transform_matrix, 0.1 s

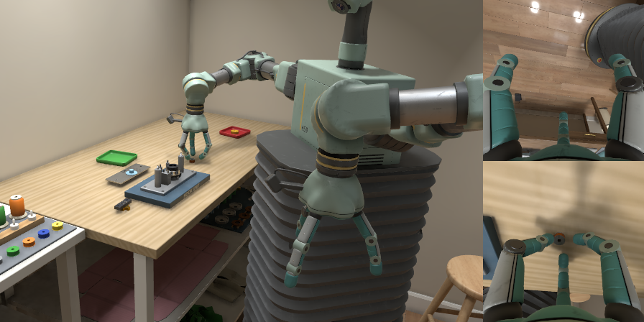R 308 -465 27, 0 0 -100, -88 -48 0, 35, tips 0 -26 146, 22 13 146, -22 13 146. L 280 427 176, 0 0 -100, 0 -100 0, 142, tips 0 82 147, 71 -41 147, -71 -41 147. Base. Camera 599 954 555, -29 -89 -35, -96 29 6
right matrix: 0.476 -0.879 -0.003 0.308 -0.879 -0.476 0.003 -0.465 -0.004 0.001 -1.000 0.027; gripper: 0.035; thumb: 0.000 -0.026 0.146; index: 0.022 0.013 0.146; middle: -0.022 0.013 0.146
left matrix: 1.000 0.000 -0.002 0.280 0.000 -1.000 -0.001 0.427 -0.002 0.001 -1.000 0.176; gripper: 0.142; thumb: 0.000 0.082 0.147; index: 0.071 -0.041 0.147; middle: -0.071 -0.041 0.147
base: 0.000 0.000 0.000

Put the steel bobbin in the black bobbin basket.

right matrix: 0.330 -0.944 -0.004 0.315 -0.944 -0.330 0.003 -0.462 -0.004 0.003 -1.000 0.020; gripper: 0.031; thumb: 0.000 -0.023 0.146; index: 0.020 0.012 0.146; middle: -0.020 0.012 0.146
left matrix: 1.000 0.000 -0.003 0.280 0.000 -1.000 -0.002 0.428 -0.003 0.002 -1.000 0.176
